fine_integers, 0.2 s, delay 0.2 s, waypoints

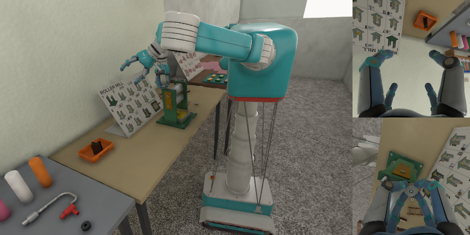R 469 36 248, 1 -1 -100, 78 -62 1, 23, tips 0 -17 122, 18 0 122, 0 19 122, -18 0 122. L 546 238 382, 77 10 -63, -53 66 -54, 96, tips 0 55 123, 55 0 123, 0 -55 123, -55 0 123. Base. Camera 152 1015 619, 22 -84 -49, -97 -22 -6
46886,3643,24812,28242,13603,35,2267,0,-1749,12233,1753,0,12224,0,1858,12232,-1847,0,12245,54631,23762,38229,-9888,20507,-3426,9622,0,5466,12329,5514,0,12304,0,-5495,12349,-5473,0,12328,0,0,0

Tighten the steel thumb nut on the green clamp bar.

46865,3635,24790,31400,149,140,792,0,-915,11841,601,0,11659,0,673,11656,-499,0,11589,54506,23638,38140,-9879,20510,-3430,9651,0,5536,12326,5541,0,12309,0,-5494,12353,-5577,0,12312,4,5,-13
